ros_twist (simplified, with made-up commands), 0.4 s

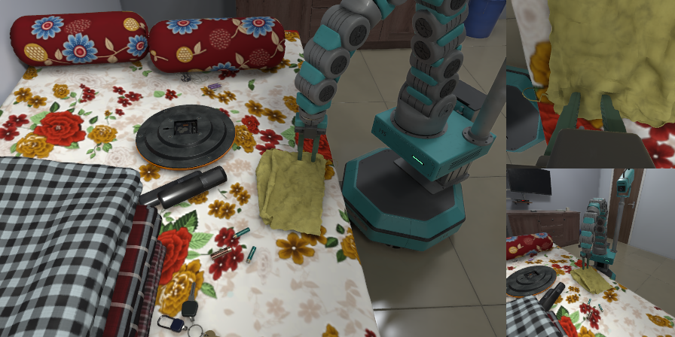R 511 6 16, 0 0 -100, 80 -61 0, 26. Camera 1035 641 771, -34 -62 -70, -87 49 -1

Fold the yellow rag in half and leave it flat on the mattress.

twist: {linear: {x: 0.000, y: -0.001, z: -0.005}, angular: {x: 0.00, y: 0.00, z: 0.00}}
gripper: {position: 0.026}
